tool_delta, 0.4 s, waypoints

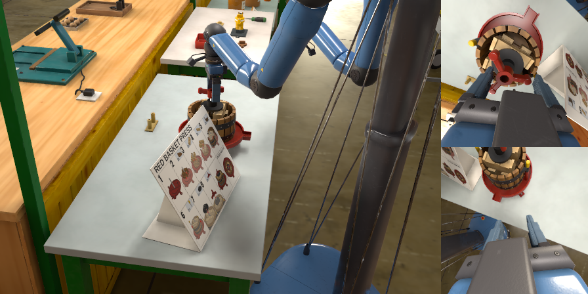R 236 723 1743, -51 84 -20, -37 0 93, 51. L -4 764 1610, 0 100 0, 19 0 -98, 87. Base. Camera 1761, 2 53 85, 100 -3 0

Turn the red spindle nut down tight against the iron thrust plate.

R500500500 L505500501500499498507
